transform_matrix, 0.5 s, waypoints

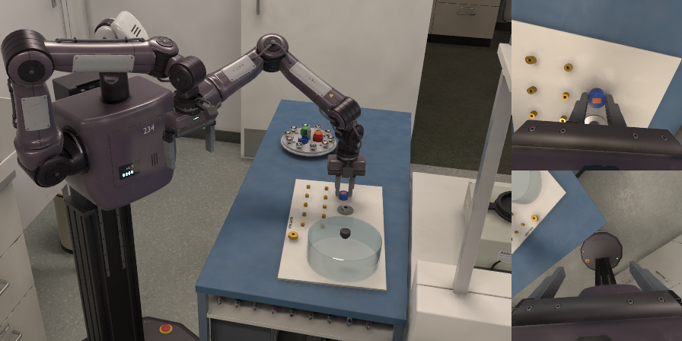R 305 37 1217, 0 0 -100, 0 -100 0, 110. L 388 569 912, 1 0 -100, 73 68 1, 28. Base. Camera 1333 -785 1952, -60 61 -51, 71 71 1
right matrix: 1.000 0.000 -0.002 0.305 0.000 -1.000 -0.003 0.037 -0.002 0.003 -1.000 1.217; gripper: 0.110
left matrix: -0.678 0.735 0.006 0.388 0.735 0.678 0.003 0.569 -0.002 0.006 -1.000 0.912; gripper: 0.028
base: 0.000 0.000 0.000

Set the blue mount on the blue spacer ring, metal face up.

right matrix: 1.000 0.000 -0.003 0.305 0.000 -1.000 -0.002 0.037 -0.003 0.002 -1.000 1.217
left matrix: -0.678 0.735 -0.002 0.345 0.735 0.678 0.002 0.592 0.003 0.000 -1.000 0.964; gripper: 0.000
